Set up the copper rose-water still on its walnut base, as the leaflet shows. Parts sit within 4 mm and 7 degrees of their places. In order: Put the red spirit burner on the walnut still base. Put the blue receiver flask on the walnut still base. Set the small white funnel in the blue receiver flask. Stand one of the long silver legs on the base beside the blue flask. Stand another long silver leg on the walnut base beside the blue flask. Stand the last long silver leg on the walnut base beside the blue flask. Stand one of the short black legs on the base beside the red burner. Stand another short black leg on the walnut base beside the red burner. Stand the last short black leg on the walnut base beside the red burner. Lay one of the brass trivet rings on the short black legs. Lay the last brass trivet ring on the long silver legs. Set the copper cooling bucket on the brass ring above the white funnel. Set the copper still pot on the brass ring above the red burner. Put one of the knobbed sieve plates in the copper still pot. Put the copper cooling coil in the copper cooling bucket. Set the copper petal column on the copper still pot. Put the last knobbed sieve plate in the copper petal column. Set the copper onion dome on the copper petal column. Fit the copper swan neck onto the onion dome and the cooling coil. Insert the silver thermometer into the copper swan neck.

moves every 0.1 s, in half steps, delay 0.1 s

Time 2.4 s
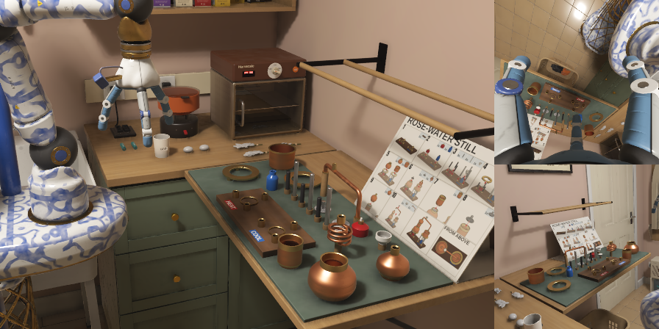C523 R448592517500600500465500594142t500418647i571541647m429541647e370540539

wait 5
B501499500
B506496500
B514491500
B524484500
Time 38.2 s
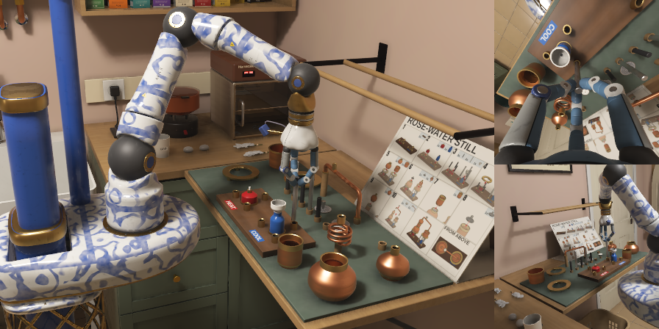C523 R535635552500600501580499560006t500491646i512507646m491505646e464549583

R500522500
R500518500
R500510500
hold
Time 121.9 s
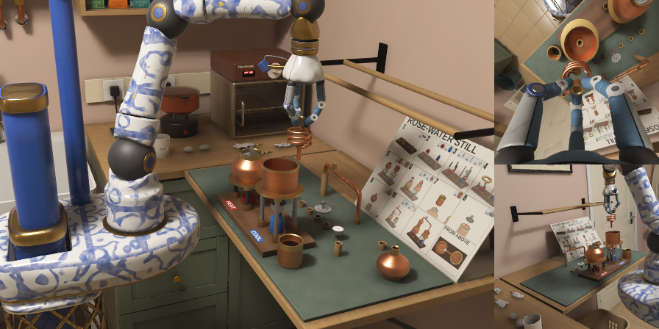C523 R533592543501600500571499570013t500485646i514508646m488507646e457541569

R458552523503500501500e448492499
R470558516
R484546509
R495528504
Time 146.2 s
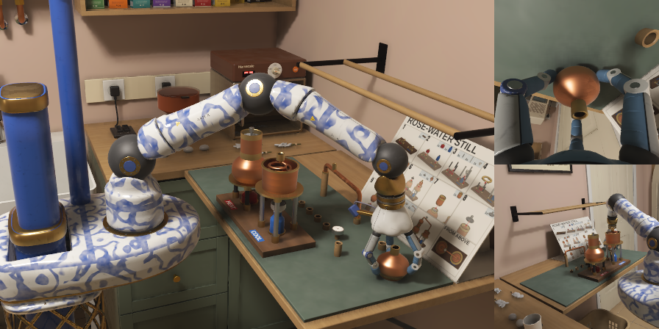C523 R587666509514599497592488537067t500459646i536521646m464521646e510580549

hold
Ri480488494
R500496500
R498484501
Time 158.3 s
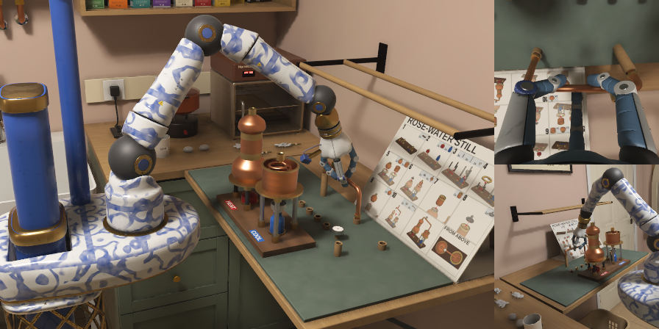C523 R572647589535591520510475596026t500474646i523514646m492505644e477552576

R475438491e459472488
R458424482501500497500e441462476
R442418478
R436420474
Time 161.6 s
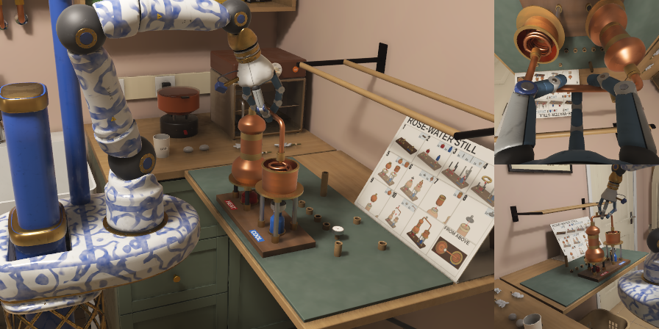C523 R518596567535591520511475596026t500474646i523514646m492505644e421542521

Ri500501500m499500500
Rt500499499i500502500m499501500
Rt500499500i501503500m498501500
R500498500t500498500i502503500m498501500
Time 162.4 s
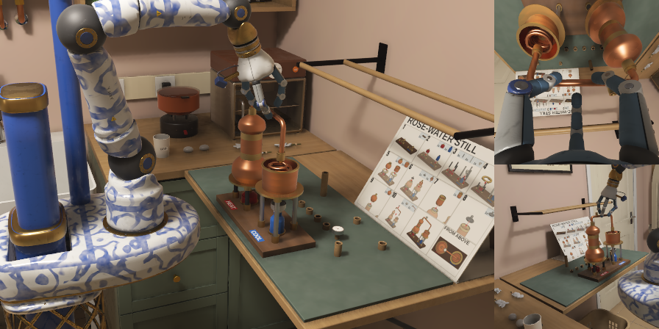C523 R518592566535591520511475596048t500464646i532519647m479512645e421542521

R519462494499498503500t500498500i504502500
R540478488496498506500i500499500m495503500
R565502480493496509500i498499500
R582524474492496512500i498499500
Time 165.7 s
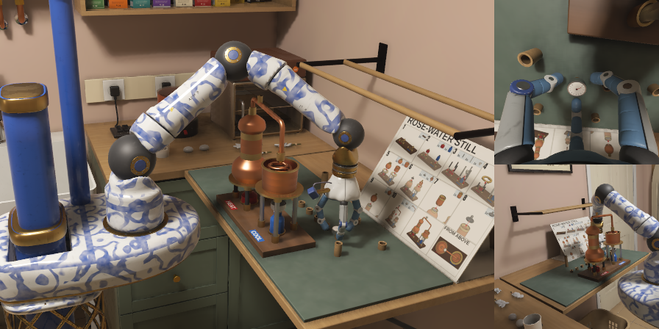C523 R563666548499600497503503600047t500469646i527516647m471516646e495567576

Rt500505500i495497500m504498500
Rt500505500i495497500m504498500
Rt500505500i495497500m504498500
Rt500505500i495497500m504498500
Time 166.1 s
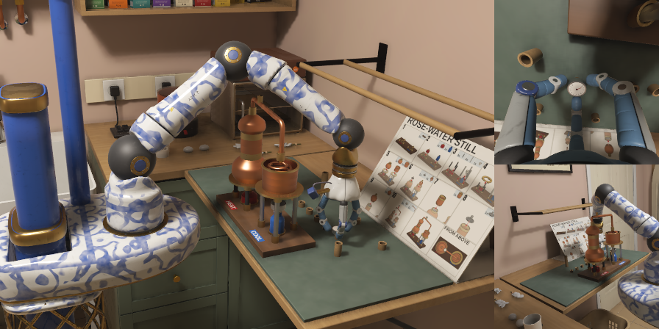C523 R563666548499600497503503600035t500475646i521512647m476514646e495567576

Rt500505500i495497500m504498500
Rt500505500i495497500m504498500
Rt500499500i499500499m504498500
Rt500499500m504497500
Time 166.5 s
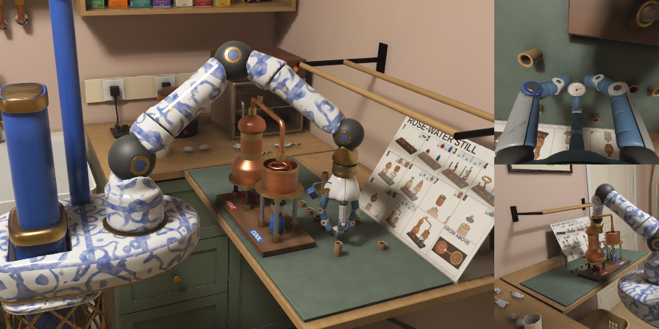C523 R563666548499600497503503600027t500479647i518510648m480512647e495567576

Rt500505498i494496497m503498498
Rt500511496i488493495m508495496
Rt500512496i486492494m510494495
R500498500t500511496i487492494m511494495
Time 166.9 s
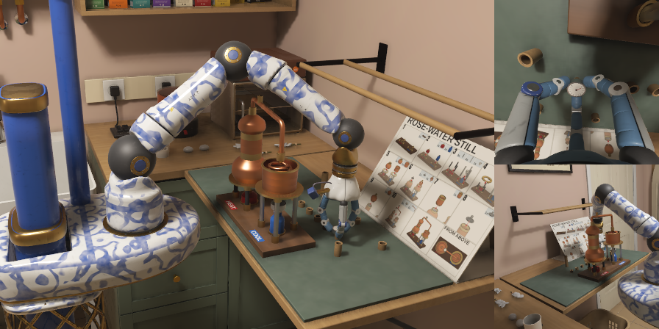C523 R563666548499600497503503600025t500480647i517510647m481511646e495567576

R500488500
R501474502500498500500
R500460500e486486503
R500448500
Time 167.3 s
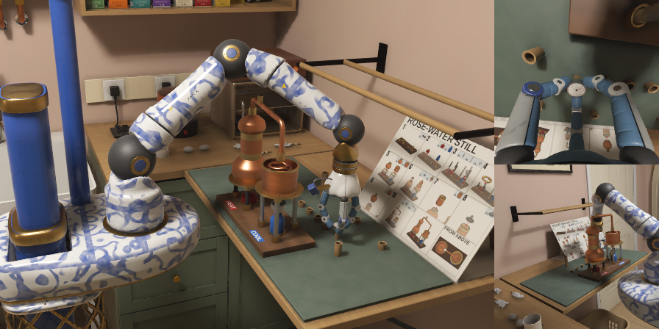C523 R563663549499600497502503600024t500481647i517510647m481511646e494566576

R496428501
R491408504
R483396507i487491493m512493494
R478396509500500500500t500512494i486490492m513492493e454462497
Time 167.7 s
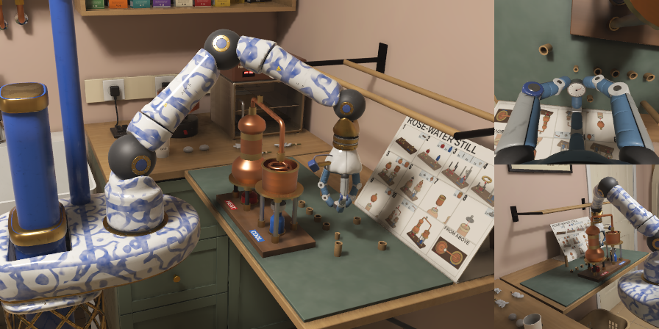C523 R562646549499600497502503600024t500481647i517510647m481511646e489560575

R472398516t500513494i484489491m515491492e451464500
R466400522500500500500t500514494i483488491
R459404527
R452408530
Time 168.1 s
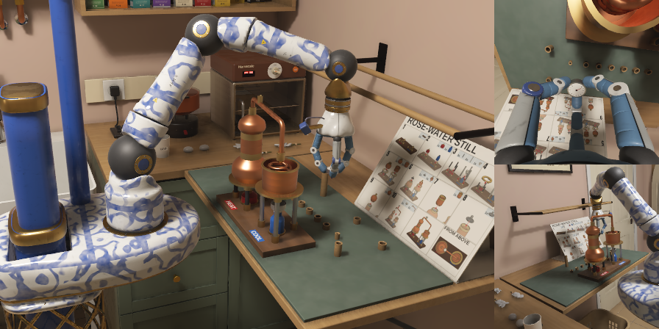C523 R555624553500600497502503600024t500481647i517510647m482511646e478552574

R447412534500500500500
R444414537e433468484
R438418540e434472479
R436422539
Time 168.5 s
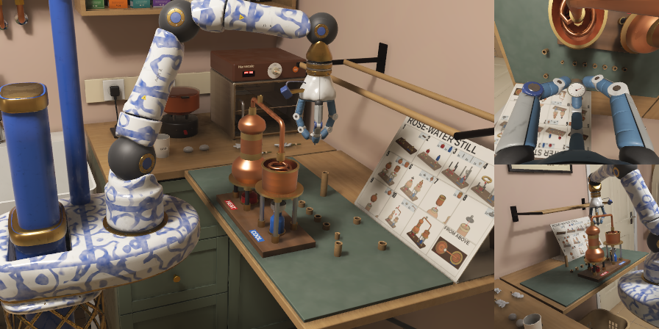C523 R544606560501600497502503600024t500481647i517510647m482511646e464543570

R433424537
R429426539500502500500
R428428542
R426432542
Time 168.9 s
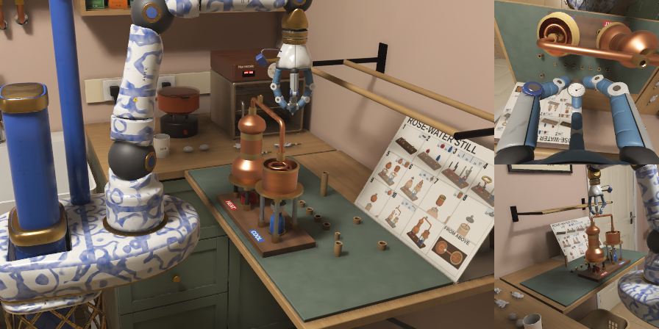C523 R530590568502600497503503600024t500481647i516510647m482511646e450538560

R432440540
R437452536
R448472532
R460490524
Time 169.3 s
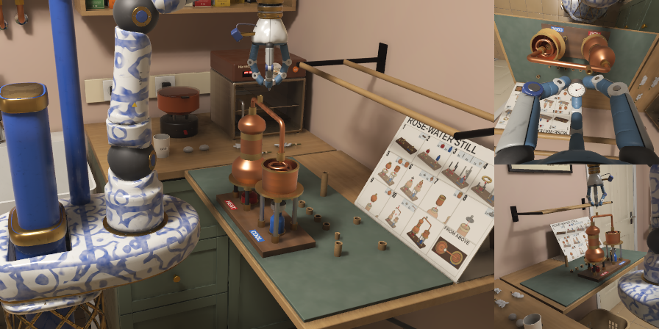C523 R516578576502600497503503600024t500481647i516510647m482511646e443536546

R476508516t500512495i486490493m513492494
R490520508t500510495i489491494m510493495
R499516503500500500500
R500506500
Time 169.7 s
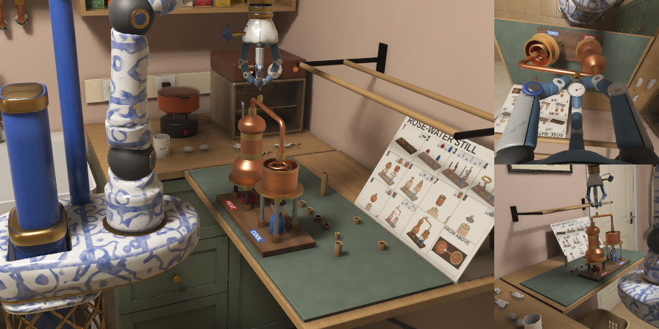C523 R512580579502600497503503600024t500480647i517509647m481511646e442536542

hold
hold
R503504501501500504500
R504512500500500506500
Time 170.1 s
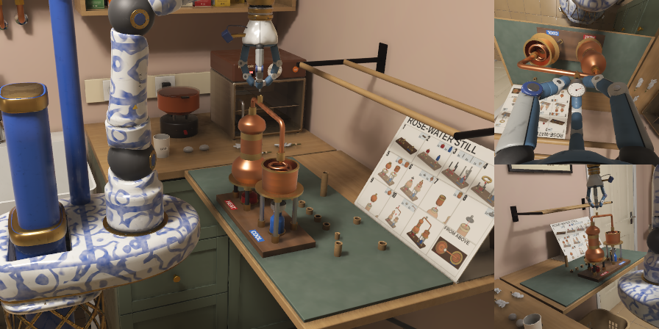C523 R512580579502600497503503600024t500480646i517509647m481511646e442536541

R503520501
R501524502501500502500
R500522500
R502518499
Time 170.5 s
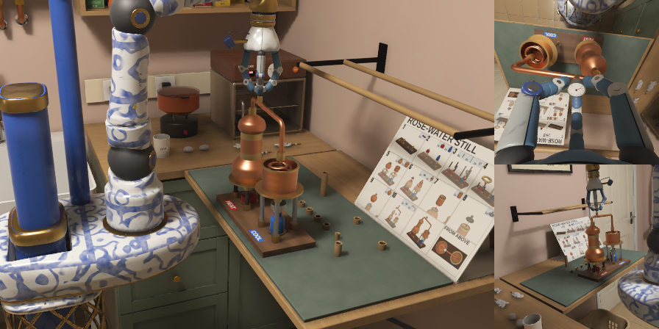C523 R512585579499600497503503600024t500480646i517509647m481511646e442536543

R500510500
hold
Ri488491494
Ri489492494
Rt500508497i491494496m507495497
Rt500503499i497498499m503498499
R500498500t500499500i501500500m499500500
Rt500499500i501500500m499501500
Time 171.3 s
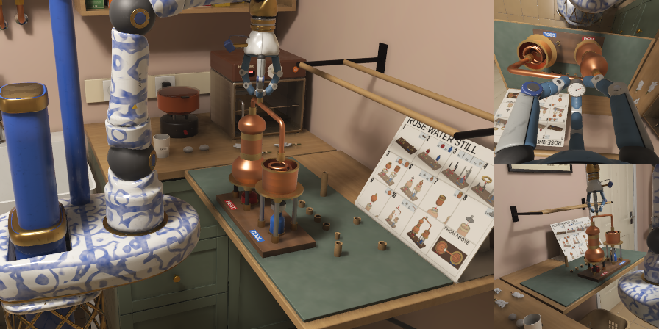C523 R512586579499600497503503600025t500479647i517510647m481511646e442536542

Rt500498500i501501500m499501500
Rt500498500i502501500m498501500
R500498500t500494500i506504500m495503500
R500486500t500490499i511506499m490505500
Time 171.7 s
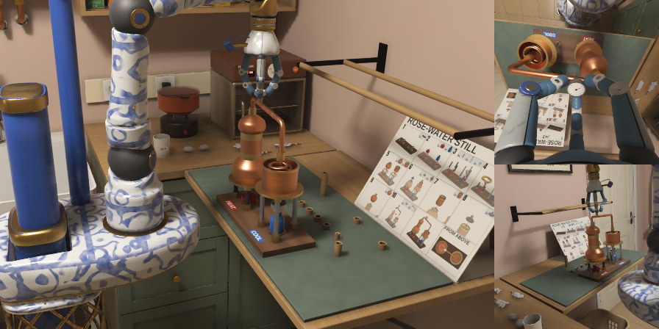C523 R512586579499600497503503600030t500477647i519511647m479512646e442536542

R499472498t500489499i510506499m490505500
R490460496501500497500t500493500m494503500
R477452490502500495500
R451444479504500490500e484510418
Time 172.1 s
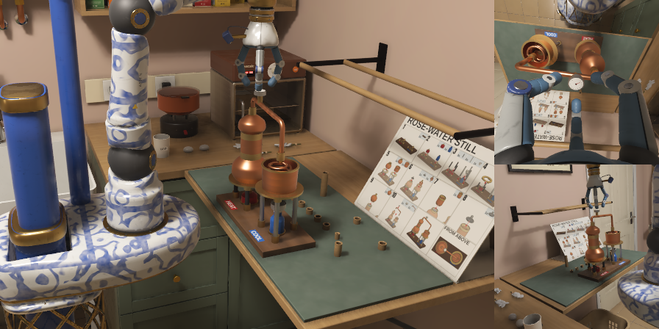C523 R511580579500600498503502600053t500466646i530517646m470517646e442536542

R431444472507500484500
R425448468508500482500
R428454471506500483500
R442466478504500488500
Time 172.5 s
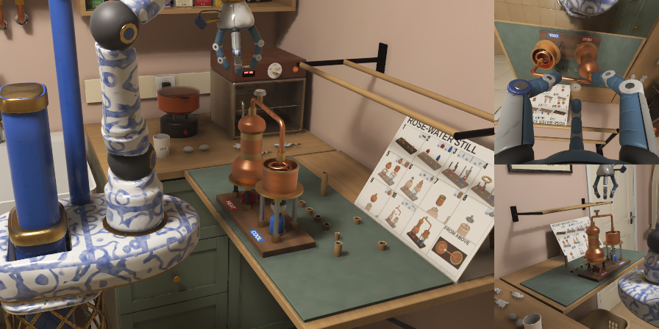C523 R497568573513599503503497600054t500465647i530517646m469517646e437540523

R457480483503500492500
R474498489503500497500
R488512496
R496512500
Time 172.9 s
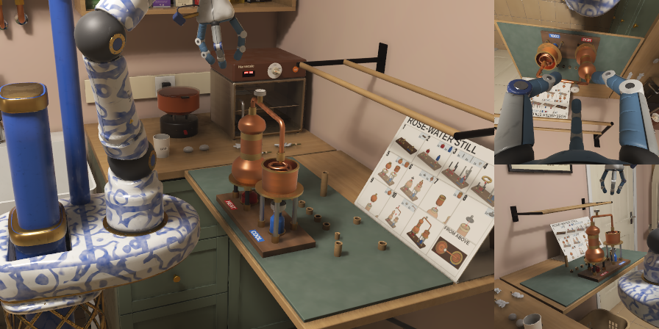C523 R489565570519598505503494600054t500465647i530517646m469517646e432544513

hold
hold
hold
hold
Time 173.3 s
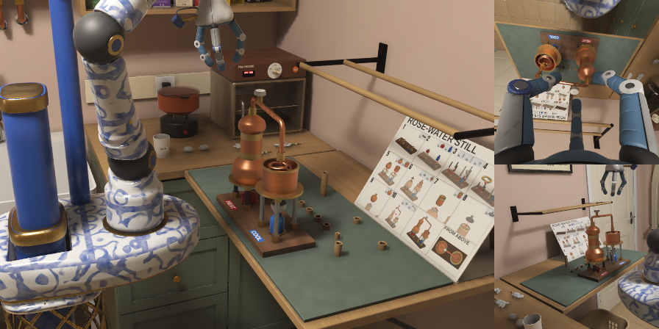C523 R489566570518598505503494600054t500465647i530517646m469517646e432544512

hold
hold
hold
hold
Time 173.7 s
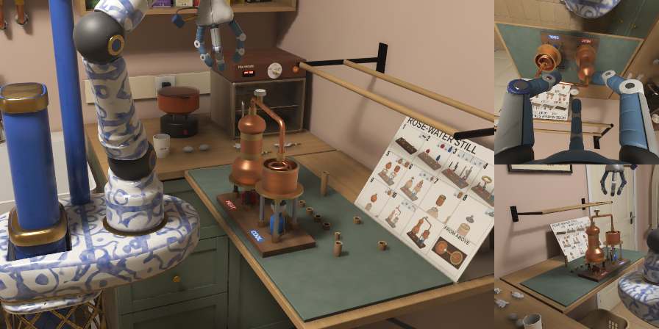C523 R489566570518598505503494600054t500465647i530517646m469517646e432544512

done
